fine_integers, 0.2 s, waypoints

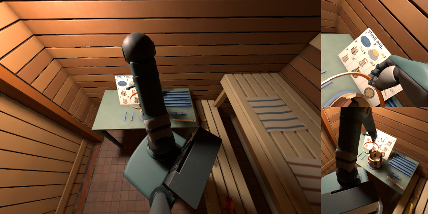R 481 -282 1065, -4 6 -100, 79 -61 -7, 0, tips 16 41 124, 23 52 124, 9 52 125. Base. Head -55 56. Camera -20 115 1746, 32 -46 -83, -82 -57 0
48101,-28212,106498,-27538,-13531,163,0,1615,4107,12379,2345,5210,12440,888,5196,12493,0,0,0,-9646,9808

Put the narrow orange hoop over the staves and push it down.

44377,-32120,106291,-28125,-12035,124,0,1810,6464,11256,2050,4217,12015,554,4059,11863,-14,0,2,-9643,9807
